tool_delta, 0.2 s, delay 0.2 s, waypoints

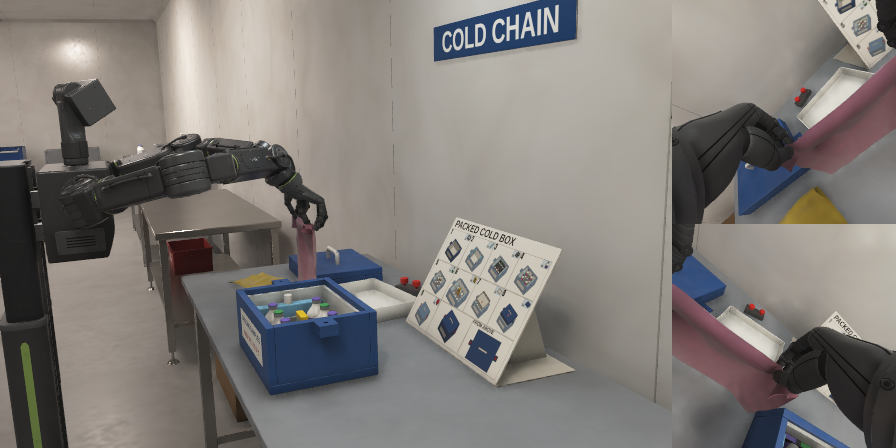R -75 308 1628, 0 100 0, 96 0 29, 1, tips 13 35 103, 17 48 105, 3 49 105, -10 45 103, -23 46 92. L -124 308 1799, 0 100 0, -96 0 -28, 0, tips 12 -36 102, 17 -48 104, 3 -48 104, -11 -45 103, -23 -46 92. Base. Camera 563, -1 18 98, 100 4 0

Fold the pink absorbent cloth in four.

R500504511500500501499t500505498i500495498m500498499r500500500l500500500 L500496511500500501501t501496498i500504499m500500500r500500500l500499500 B500500500
